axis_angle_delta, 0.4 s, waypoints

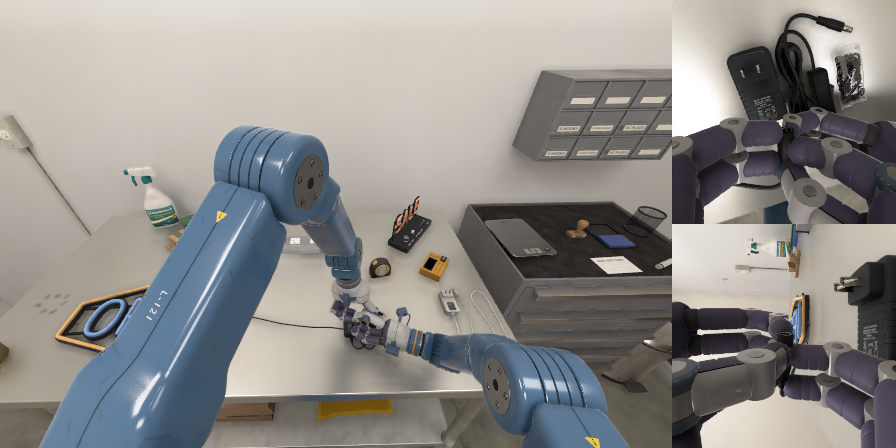R 536 201 965, -9 100 -4, 10 -3 -99, 2, tips 0 -10 128, 12 11 130, -12 7 130. L 550 198 960, 3 -13 -99, 17 -98 14, 3, tips 0 11 129, 12 -9 130, -12 -9 130. Camera 158 41 1597, 70 38 -61, 47 -88 -1

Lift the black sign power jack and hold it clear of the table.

right position: 0.0 0.0 0.0; rotation: 0.83 -0.23 0.51 0.1; gripper: 0.0; thumb: 0.0 1.5 -1.1; index: 0.0 -1.5 -0.8; middle: 0.0 -1.4 -0.8
left position: 0.0 0.0 0.0; gripper: 0.8; thumb: 0.0 0.3 0.0; index: 0.0 -0.3 0.0; middle: 0.0 -0.3 0.0
